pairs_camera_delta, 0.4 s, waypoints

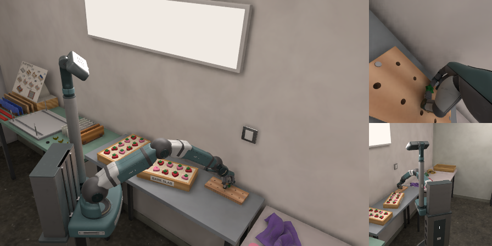R 262 378 1629, 12 95 29, 72 -28 64, 6, tips 18 31 106, 18 60 107, 7 44 71. Camera 1081, 6 -89 -46

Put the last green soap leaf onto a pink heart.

position x=-47 y=-53 z=-15 rotation rx=+0.4 ry=-1.6 rz=-0.3 grip=-4 thumb thumb_x=+0 thumb_y=+3 thumb_z=-1 index index_x=+1 index_y=-4 index_z=-1 middle middle_x=+0 middle_y=+0 middle_z=-5
